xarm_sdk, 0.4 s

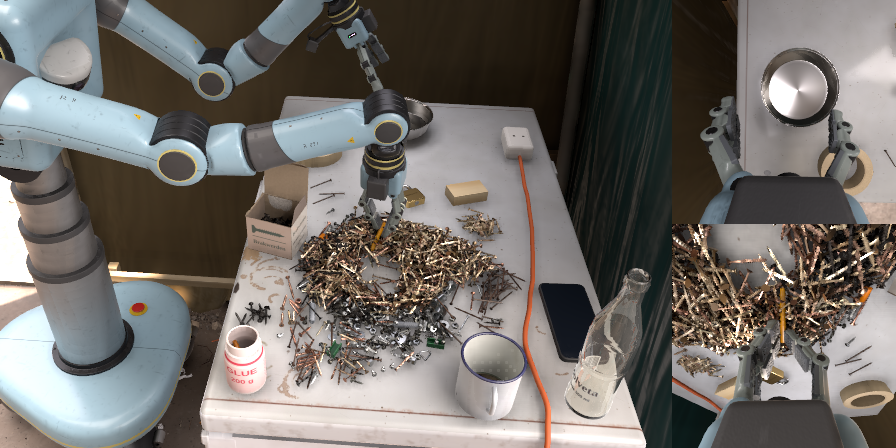R 690 -155 21, 3 12 -99, -97 24 0, 13. L 675 241 109, 51 0 -86, 0 -100 0, 104. Camera 660 -1060 743, -4 78 -63, 100 7 2
right.set_servo_cartesian([690.1, -155.3, 21.1, -180.0, 6.8, -103.9])
right.set_gripper_position(110)
left.set_servo_cartesian([675.4, 240.7, 109.4, -179.7, -30.4, -0.1])
left.set_gripper_position(850)

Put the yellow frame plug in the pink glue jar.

right.set_servo_cartesian([686.8, -166.9, 26.4, -180.0, 6.3, -103.9])
right.set_gripper_position(118)
left.set_servo_cartesian([675.9, 240.5, 109.1, -179.7, -30.4, -0.1])
